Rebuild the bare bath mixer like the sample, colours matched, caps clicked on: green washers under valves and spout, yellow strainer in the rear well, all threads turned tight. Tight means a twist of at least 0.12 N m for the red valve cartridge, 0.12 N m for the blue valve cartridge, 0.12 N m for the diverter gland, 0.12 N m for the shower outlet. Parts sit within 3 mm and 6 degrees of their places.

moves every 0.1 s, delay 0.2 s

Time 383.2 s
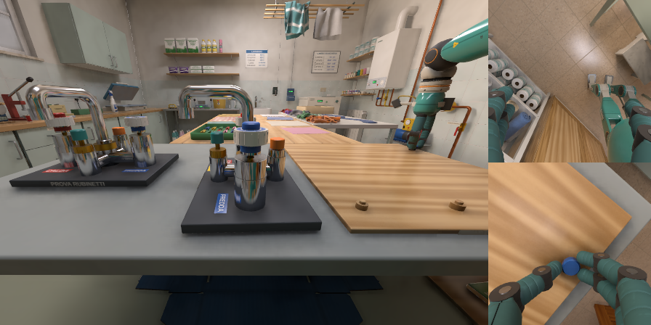C520 R631533379503600502579496561016t500483646i512516647m488516647e617461305 L399476193500600499569501572126t500575645i512426647m488426647e414440124 E454520

Rt500506497i500496498m500495498
Rt500512495i500493497m500492497
R500499500t500511496
R500494500
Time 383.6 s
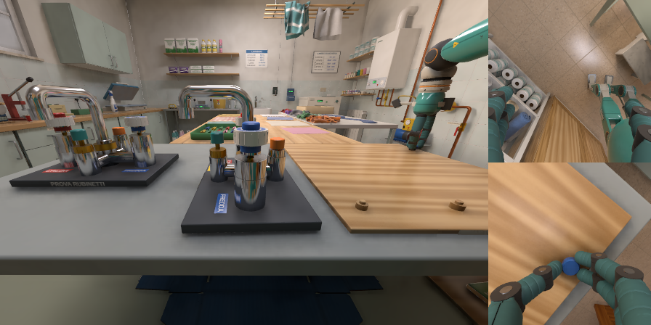C520 R631533379503600502579496561014t500484646i512514647m488516647e617461305 L399476193500600499569501572126t500575645i512426647m488426647e414440124 E454520

R498487499t500509497i500493497m500492497
R489479497
R477475495
R460477492e506495488
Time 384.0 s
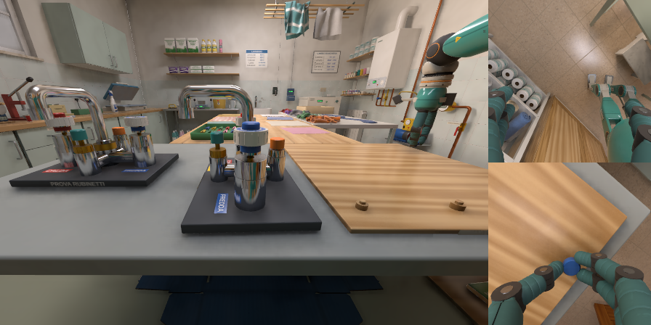C520 R630529378503600502579496561013t500485645i512514647m488515646e617460304 L399476193500600499569501572126t500575645i512426647m488426647e414440124 E454520

R446482489e505498490
R440485488t500510496e503497494
R439486487t500511496i500492497m500491497e500496500
R438487487500499501500t500512495i500491497m500490497e497496505
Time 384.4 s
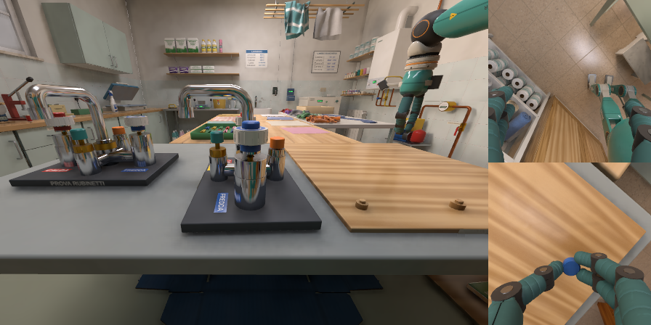C520 R611519375504600502579496561013t500485645i512513646m488515646e619457299 L399475193500600499569501572126t500575645i512426647m488426647e414440124 E454520

R438488487t500513494i500491496e494496510
R439487488e491495514
R438486488499499501500t500512495m500489496e488492518
R438487487e484493523
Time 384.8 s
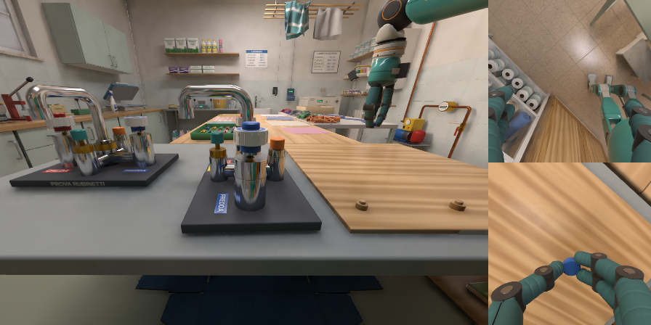C520 R584513369504600503578495562012t500485645i512513646m488515647e619456301 L399476193500600499569501572126t500575645i512426647m488426647e414440124 E454520

R439486487e482492524
R439488487
R439487487
R438487487
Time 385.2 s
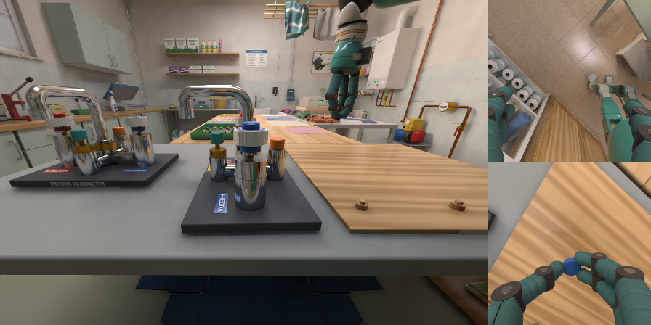C520 R557507363503600502578496563012t500485645i512514646m488515647e612452310 L399476193500600499569501572126t500575645i512426647m488426647e414440124 E454520

R439487487500499501500
R439487487
R439487487
R439488487e452482522
